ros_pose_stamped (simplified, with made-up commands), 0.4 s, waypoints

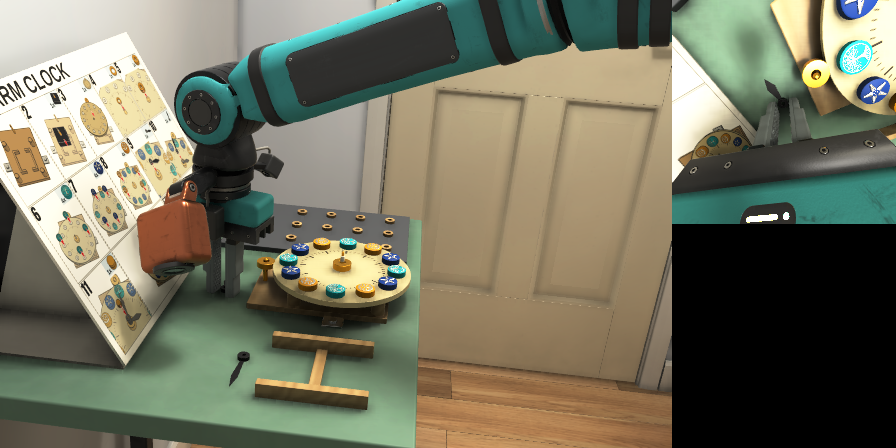R 742 -281 13, 0 0 -100, -94 34 0, 15. Camera 602 520 439, 1 -92 -39, -100 -3 6
pose: {position: {x: 0.7425, y: -0.2806, z: 0.0129}, orientation: {x: 0.574, y: -0.819, z: 0.001, w: 0.001}}
gripper: {position: 0.0153}

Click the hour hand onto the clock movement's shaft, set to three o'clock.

pose: {position: {x: 0.7423, y: -0.2807, z: 0.0126}, orientation: {x: 0.574, y: -0.819, z: 0.000, w: 0.001}}
gripper: {position: 0.0108}
